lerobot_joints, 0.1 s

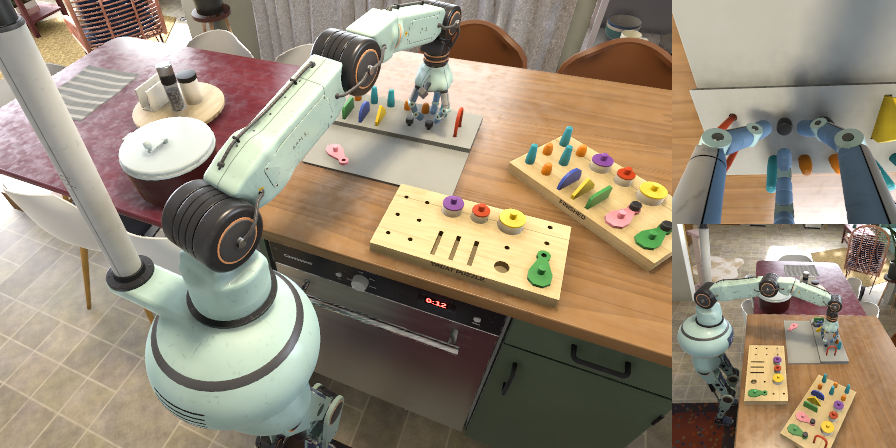R joints 12 62 39 1 76 -73, 682 -141 987, 0 0 -100, 49 87 0, 34, tips 0 -25 147, 22 13 146, -21 13 146. Torso joints 321. Base. Camera -344 -430 1690, 59 35 -73, 45 -89 -6
{"j1.pos": 11.6, "j2.pos": 62.1, "j3.pos": 38.5, "j4.pos": 0.6, "j5.pos": 75.5, "j6.pos": -72.7, "grip.pos": 24, "thumb_x.pos": 0.0, "thumb_y.pos": -24.7, "thumb_z.pos": 146.6, "index_x.pos": 21.9, "index_y.pos": 12.6, "index_z.pos": 146.4, "middle_x.pos": -21.3, "middle_y.pos": 12.5, "middle_z.pos": 146.4, "t1.pos": 321.5, "forward.pos": 0.0, "left.pos": 0.0, "turn_left.pos": 0.0}

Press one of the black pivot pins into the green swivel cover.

{"j1.pos": 11.6, "j2.pos": 62.3, "j3.pos": 38.8, "j4.pos": 0.6, "j5.pos": 75.0, "j6.pos": -72.7, "grip.pos": 24, "thumb_x.pos": 0.0, "thumb_y.pos": -24.8, "thumb_z.pos": 146.5, "index_x.pos": 21.6, "index_y.pos": 12.4, "index_z.pos": 146.5, "middle_x.pos": -21.5, "middle_y.pos": 12.5, "middle_z.pos": 146.4, "t1.pos": 321.4, "forward.pos": 0.1, "left.pos": 0.0, "turn_left.pos": 0.0}
